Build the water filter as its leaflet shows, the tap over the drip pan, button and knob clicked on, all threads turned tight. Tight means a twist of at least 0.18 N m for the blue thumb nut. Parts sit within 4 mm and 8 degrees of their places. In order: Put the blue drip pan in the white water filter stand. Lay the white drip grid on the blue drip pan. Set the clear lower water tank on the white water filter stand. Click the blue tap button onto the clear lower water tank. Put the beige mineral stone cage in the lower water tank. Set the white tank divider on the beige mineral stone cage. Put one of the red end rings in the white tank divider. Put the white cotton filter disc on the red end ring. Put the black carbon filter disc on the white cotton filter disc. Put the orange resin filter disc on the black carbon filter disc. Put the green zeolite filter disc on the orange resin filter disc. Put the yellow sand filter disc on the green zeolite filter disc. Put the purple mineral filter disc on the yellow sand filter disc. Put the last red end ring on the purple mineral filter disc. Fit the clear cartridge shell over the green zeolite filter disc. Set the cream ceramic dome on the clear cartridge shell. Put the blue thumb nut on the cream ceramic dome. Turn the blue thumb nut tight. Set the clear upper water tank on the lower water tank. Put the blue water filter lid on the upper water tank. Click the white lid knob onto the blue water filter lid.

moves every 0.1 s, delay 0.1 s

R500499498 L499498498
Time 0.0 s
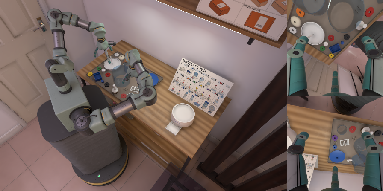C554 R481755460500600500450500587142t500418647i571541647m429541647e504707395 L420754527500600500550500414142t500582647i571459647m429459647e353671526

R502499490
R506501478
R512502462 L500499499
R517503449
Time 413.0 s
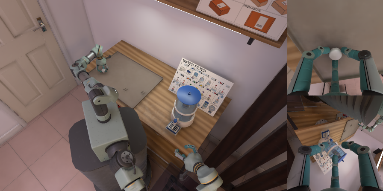C554 R550745331471564571476424560040t500472647i524514647m476514647e527730236 L402812545500600500591500459034t500525646i521488647m478487646e377745480

Lt500501500i499500499m501501500
Lt500493498i489506495m509506496
Lt500485493i480512488m519511489
Lt500481492i477514487m523513487
Lt500485493i482511490m518509490
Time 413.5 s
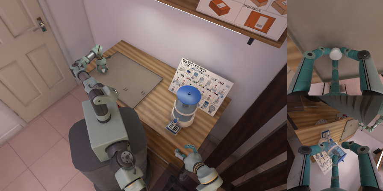C554 R550745331471564571476424560040t500472647i524514647m476514647e527730236 L402812545500600500591500459030t500524646i518489646m480489646e377745480

L500490499t500486494m518509491
L502474497
L512463490
L528463478e491489495
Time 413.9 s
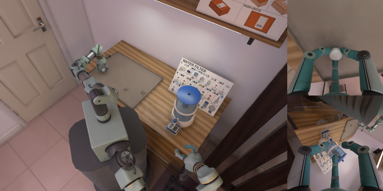C554 R550745332471564571476424560040t500472647i524514647m476514647e527730236 L402810545500600500591500459029t500524646i518490646m481489646e377743480

L543472467t500485493i481511489m519510490e494496496
L553484460t500483492i479513488m521512488e498504497
L558492458t500481491i477514486m524513486e503506501
L559498456t500480490i476515484m525514485e508507505
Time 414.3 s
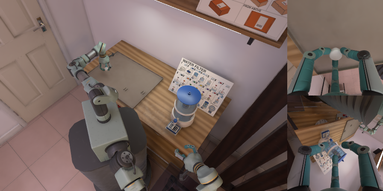C554 R550745331471564571476424560040t500472647i524514647m476514647e527730236 L414800536500600500591500459029t500524646i518489646m481489646e374741478

L559499456t500482492i478514487m522512487e511506508
L559499456t500480490i476515484m524514485
L559498456
L559497456e525485522
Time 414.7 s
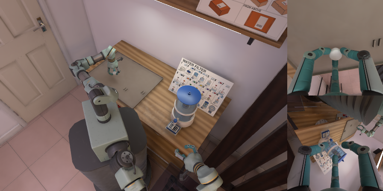C554 R550745331471564571476424560040t500472647i524514647m476514647e527730236 L434800523499600501591501459028t500523646i518490646m481489646e378743480

L559495456e529478525
L558491456e536471528
L557484457e540470528
L556477458e547468528
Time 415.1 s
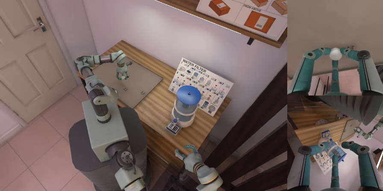C554 R550745331471564571476424560040t500472647i524514647m476514647e527730236 L454799508499600501591501458028t500523646i518489646m481489646e387737488

L555471459
L553466460t500483492i479514487m522512487
L552463461t500486494i484512491m517509491
L551461462
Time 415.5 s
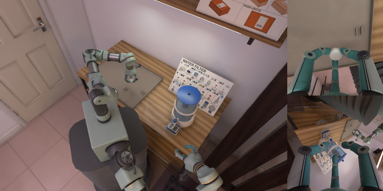C554 R550745331471564571476424560040t500472647i524514647m476514647e527730236 L473791495499600501591501459028t500523646i518490646m481489646e403726497

L551461462
L550461462i483511491m517510491
L550461462e565463502
L550462462t500485493i481512489m518511490
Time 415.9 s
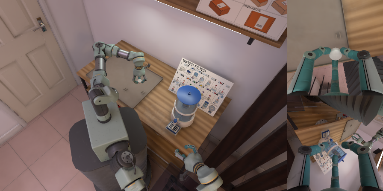C554 R550745331471564571476424560040t500472647i524514647m476514647e527730236 L490778483500600501591501459029t500524646i519490646m481489646e423716502

L551461462t500486494i483511490m517510491
L551462462
L551462462
L550462462
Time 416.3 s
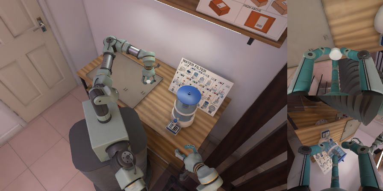C554 R550745331471564571476424560040t500472647i524514647m476514647e527729236 L507766470499600501591501459029t500524646i519490646m481489646e444704500

L550462462
L550461462
L551461462
L551461463
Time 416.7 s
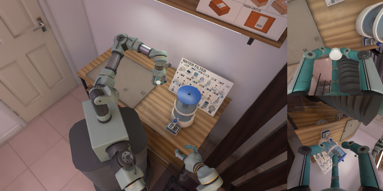C554 R550745331471564571476424560040t500472647i524514647m476514647e527729236 L525754458499600500591501459029t500524646i519490646m481489646e464694493

L551462463
L550463462
L551464462
L551466462
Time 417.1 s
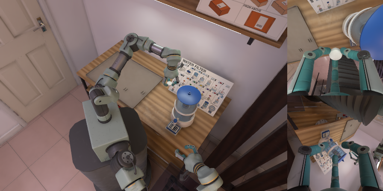C554 R550745331471564571476423560040t500472647i524514647m476514647e527729236 L542741446499600500591501459029t500524646i519490646m481489646e481686481

L552467462
L552469461
L547477465i483511491
L537490472t500484493i480513489m519512490
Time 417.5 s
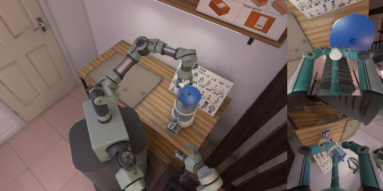C554 R550745331471564571476423560040t500472647i524514647m476514647e527729236 L560730433499600500591501459029t500524646i519490646m481489646e497679462

L523500483t500482491i478514486m522513487
L511503493t500480490i476515484m524514485
Lt500485494i482512491m517511491
Lt500486494i483511491m517510491
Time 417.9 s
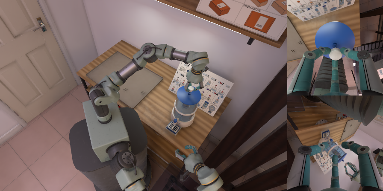C554 R550745331471564571476423560040t500472647i524514647m476514647e527729236 L571728425499600500591501459028t500523646i518490646m481489646e505679450

L498499500
hold
hold
hold
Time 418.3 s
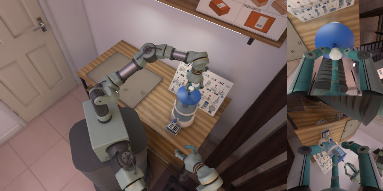C554 R550745331471564571476423560040t500472647i524514647m476514647e527729236 L571728425500600500591500459029t500524646i519490646m481489646e505679450

L497499502
hold
L496499502
L497499501
